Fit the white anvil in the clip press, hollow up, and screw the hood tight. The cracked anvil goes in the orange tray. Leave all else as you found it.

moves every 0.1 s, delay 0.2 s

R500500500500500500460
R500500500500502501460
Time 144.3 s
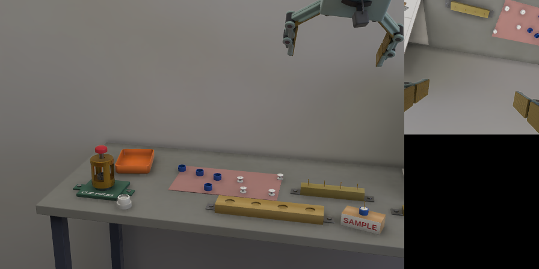C520 R575560544500576565401490513176e591386449

R499499500500504503460
R498499500501508505500
R498499500501511507460
R496500500501513508460
R496500499500514509460
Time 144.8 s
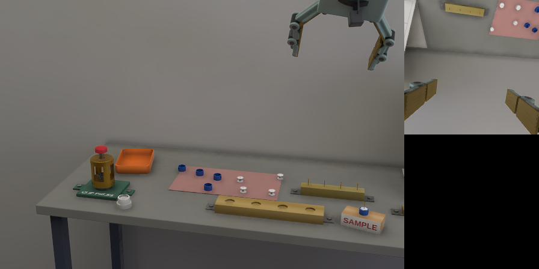C520 R575560544502575566404483523136e590386449

R494500499500514509460
R494501499501513508460
R492502499501513508468
R492502499501513509500
R491501499501512509500
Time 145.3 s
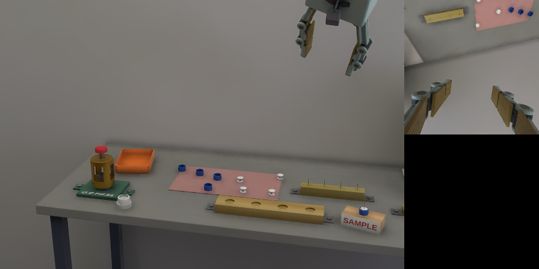C520 R571560543507575565417468546079e585387448

R490502499501512508500
R489502499501513508500
R488502499501513509500
R488502499501512509500
R487504498501512509500
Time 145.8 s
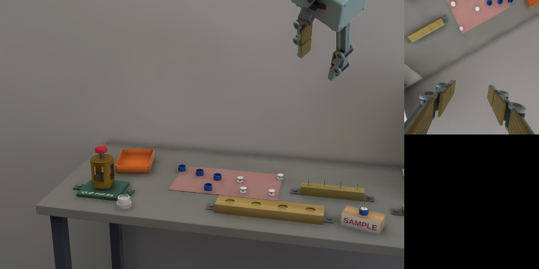C520 R566561543510576565437455563076e580388449

R486504498501512508500
R486503498502512508500
R485503499502512509500
R484504498501512509500
R484504498501512508500
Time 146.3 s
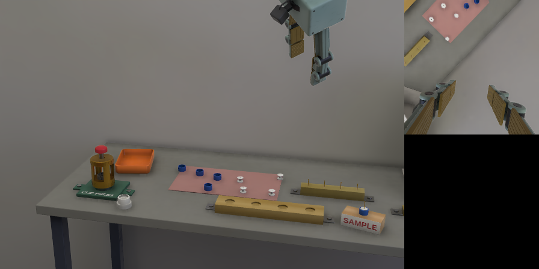C520 R559563542513576564461444573076e573390449

R483504498501512508500
R482505498501512509500
R483505498501512509500
R482504498502512509500
R481504498502512509500
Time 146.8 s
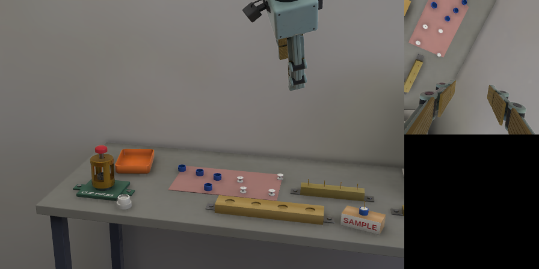C520 R550565541516577562488439578076e566393450

R481505498502512509500
R481506498501512509500
R480505498501512509500
R480505498502512509500
R479506498502512509500
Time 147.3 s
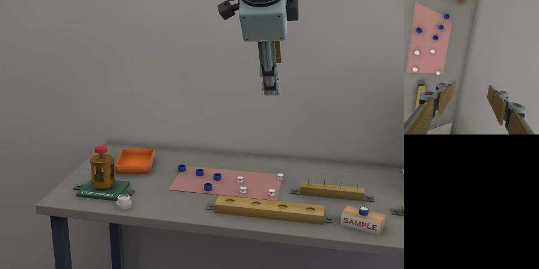C520 R540568539518577561517437576076e558396450

R479506497501512509500
R479505498501513509500
R479505497502513509500
R478506498502513509500
R479506497502513510500
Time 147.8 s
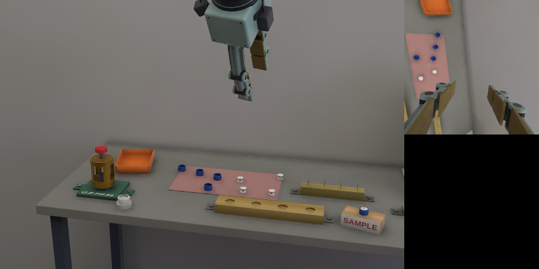C520 R528571538520578559544439566076e550399450

R478506498501513510500
R478506497501513509500
R478507498501513509500
R478507497502513510500
R478506498502513510500
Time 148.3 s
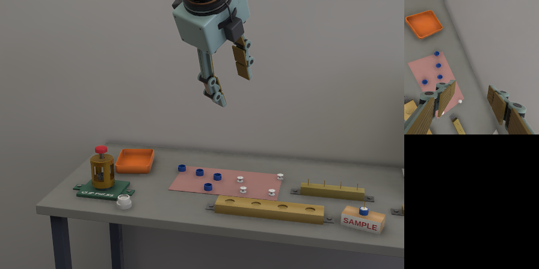C520 R517574536522580556569447550076e542404451

R478506497501513509500
R478506498501514509500
R479506498501514510500
R478506497501514510500
R478506497501514510500
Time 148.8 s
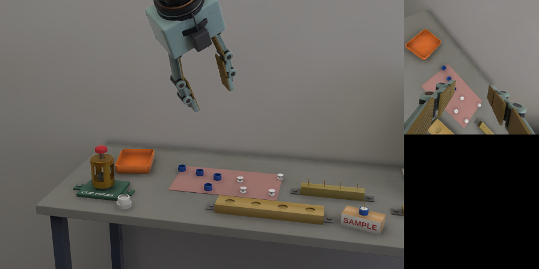C520 R505577535522582552587459527076e536408451

R478507497501514509500
R479506498501514509500
R479506498501515510500
R479506498501515510500
R479506498501515509500
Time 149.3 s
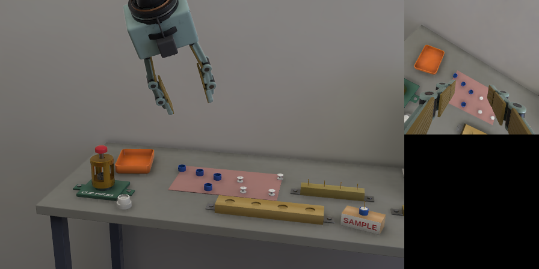C520 R493581534522585548597475500076e529412452

R479506497500515509500
R479506497500515509500
R480506498500515510500
R481506498500515510500
R482506498500515509500
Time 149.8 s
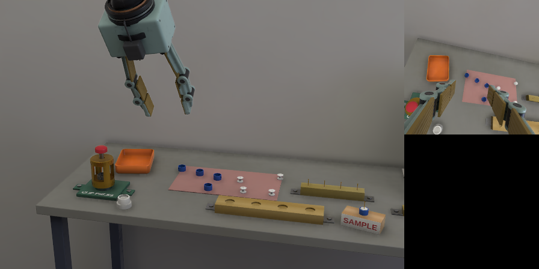C520 R482584532521588542595490472076e524417453

R481506498500516509500
R481506498500516509500
R482505498499516509500
R483506497499516508500
R487505499499512506500
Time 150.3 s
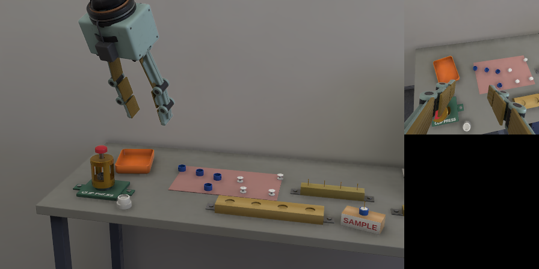C520 R472587531519591536583504444076e520421455

hold
R500499500500500502500
hold
R500500500
R495501500500505502500
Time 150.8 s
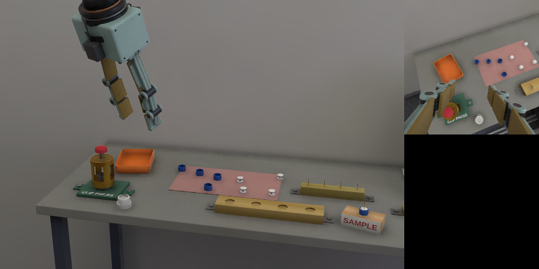C520 R469588530518593533576508436076e519423456

R489503499499512505500
R485505498499515507500
R485506498498516507500
R485505498498517507500
R486505499498518508500
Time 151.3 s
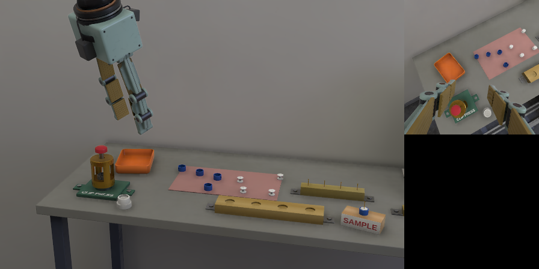C520 R464589530516594529561513422076e517425457

R487504498498517508500
R488504498498517507500
R489504499497517507500
R489504499497517507500
R490503499497517507500
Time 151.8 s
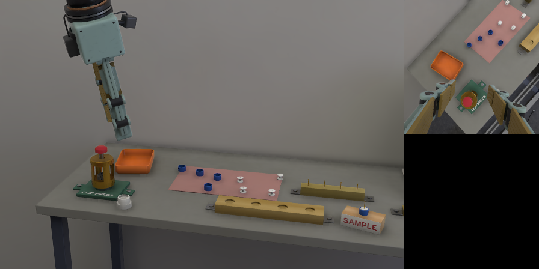C520 R457592529512597520530516406076e516429461

R490504498497518506500
R492504499497518506500
R492503499496518506500
R494502499496518506500
R495503500496517505500
